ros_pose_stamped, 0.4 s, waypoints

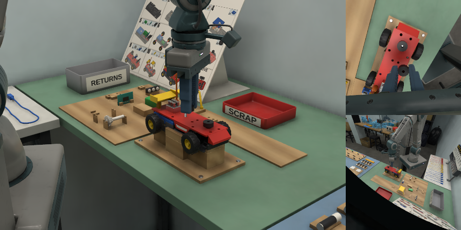R 129 -389 123, 0 0 -100, -86 51 0, 20. Base. Camera -752 -260 476, 92 -10 -39, -11 -99 -1
pose: {position: {x: 0.1287, y: -0.3893, z: 0.1232}, orientation: {x: -0.496, y: 0.869, z: 0.001, w: 0.001}}
gripper: {position: 0.0203}
base: {forward: 0.0000, left: 0.0000, turn_left: 0.000}

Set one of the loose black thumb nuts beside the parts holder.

pose: {position: {x: 0.0653, y: -0.4067, z: 0.1188}, orientation: {x: -0.104, y: 0.995, z: 0.003, w: -0.001}}
gripper: {position: 0.0003}
